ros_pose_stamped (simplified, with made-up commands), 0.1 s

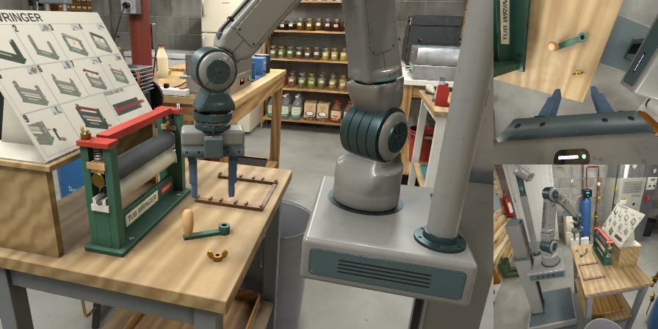R 342 228 154, 0 0 -100, -92 -38 0, 58. Base. Camera 92 895 461, 25 -91 -34, -96 -27 2
pose: {position: {x: 0.3418, y: 0.2279, z: 0.1538}, orientation: {x: -0.831, y: 0.557, z: -0.002, w: 0.002}}
gripper: {position: 0.0578}
base: {forward: 0.0000, left: 0.0000, turn_left: 0.000}

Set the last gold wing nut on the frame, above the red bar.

pose: {position: {x: 0.3346, y: 0.2235, z: 0.0947}, orientation: {x: -0.835, y: 0.551, z: -0.001, w: 0.002}}
